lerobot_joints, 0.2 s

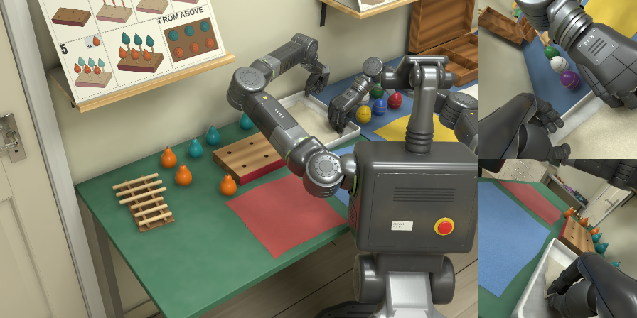R joints 103 3 -81 55 129 -82 -76, 529 111 25, -12 16 -98, -58 79 20, 0, tips 15 40 125, 22 49 125, 6 49 126, -12 47 121, -27 49 109. L joints -47 139 70 84 107 -58 -17, 645 200 97, 8 21 -97, -61 78 12, 25, tips 15 -27 125, 21 -67 126, 4 -66 125, -12 -67 121, -28 -69 109. Torso joints 110. Base. Camera -971 414 1083, 78 2 -62, 2 -100 0
{"right_j1.pos": 103.2, "right_j2.pos": 2.8, "right_j3.pos": -80.6, "right_j4.pos": 55.2, "right_j5.pos": 128.7, "right_j6.pos": -82.3, "right_j7.pos": -75.8, "right_grip.pos": 0, "right_thumb_x.pos": 14.6, "right_thumb_y.pos": 39.8, "right_thumb_z.pos": 124.7, "right_index_x.pos": 21.6, "right_index_y.pos": 49.2, "right_index_z.pos": 125.3, "right_middle_x.pos": 5.8, "right_middle_y.pos": 49.2, "right_middle_z.pos": 125.6, "right_ring_x.pos": -12.4, "right_ring_y.pos": 47.1, "right_ring_z.pos": 121.5, "right_little_x.pos": -27.1, "right_little_y.pos": 49.3, "right_little_z.pos": 109.3, "left_j1.pos": -46.9, "left_j2.pos": 139.0, "left_j3.pos": 69.8, "left_j4.pos": 83.6, "left_j5.pos": 106.9, "left_j6.pos": -58.3, "left_j7.pos": -16.7, "left_grip.pos": 26, "left_thumb_x.pos": 15.3, "left_thumb_y.pos": -26.7, "left_thumb_z.pos": 124.8, "left_index_x.pos": 21.0, "left_index_y.pos": -66.7, "left_index_z.pos": 125.7, "left_middle_x.pos": 3.7, "left_middle_y.pos": -66.5, "left_middle_z.pos": 125.2, "left_ring_x.pos": -12.3, "left_ring_y.pos": -66.9, "left_ring_z.pos": 121.2, "left_little_x.pos": -27.6, "left_little_y.pos": -68.9, "left_little_z.pos": 109.0, "t1.pos": 109.9, "forward.pos": 0.0, "left.pos": 0.0, "turn_left.pos": 0.0}

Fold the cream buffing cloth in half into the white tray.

{"right_j1.pos": 103.4, "right_j2.pos": 2.6, "right_j3.pos": -80.8, "right_j4.pos": 55.0, "right_j5.pos": 128.6, "right_j6.pos": -82.5, "right_j7.pos": -75.6, "right_grip.pos": 0, "right_thumb_x.pos": 20.6, "right_thumb_y.pos": 79.4, "right_thumb_z.pos": 101.6, "right_index_x.pos": 18.0, "right_index_y.pos": 27.7, "right_index_z.pos": 113.6, "right_middle_x.pos": 4.9, "right_middle_y.pos": 37.3, "right_middle_z.pos": 119.0, "right_ring_x.pos": -12.4, "right_ring_y.pos": 47.8, "right_ring_z.pos": 121.7, "right_little_x.pos": -27.0, "right_little_y.pos": 49.2, "right_little_z.pos": 109.3, "left_j1.pos": -46.9, "left_j2.pos": 139.0, "left_j3.pos": 69.8, "left_j4.pos": 83.6, "left_j5.pos": 106.9, "left_j6.pos": -58.3, "left_j7.pos": -16.7, "left_grip.pos": 26, "left_thumb_x.pos": 15.3, "left_thumb_y.pos": -26.9, "left_thumb_z.pos": 124.8, "left_index_x.pos": 20.7, "left_index_y.pos": -67.2, "left_index_z.pos": 125.7, "left_middle_x.pos": 3.7, "left_middle_y.pos": -66.4, "left_middle_z.pos": 125.2, "left_ring_x.pos": -12.3, "left_ring_y.pos": -67.0, "left_ring_z.pos": 121.2, "left_little_x.pos": -27.5, "left_little_y.pos": -68.9, "left_little_z.pos": 108.9, "t1.pos": 109.9, "forward.pos": 0.0, "left.pos": 0.1, "turn_left.pos": 0.0}
